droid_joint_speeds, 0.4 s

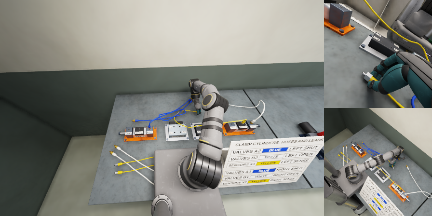R joints 26 70 30 56 143 -105 17, 449 -147 866, -14 -25 -96, -98 17 10, 8, tips 13 25 105, 19 47 105, 6 45 105. Torso joints 580. Base. Camera 13 154 1543, 59 -3 -81, -6 -100 0

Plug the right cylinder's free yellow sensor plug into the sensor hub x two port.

[0.17, -0.31, 0.08, 0.36, -0.12, 0.05, -0.40, 1.00, -0.003, -0.016, 0.010, 0.002, 0.009, 0.005, 0.000, 0.005, 0.004, 0.000, 0.000, 0.000, 0.000]
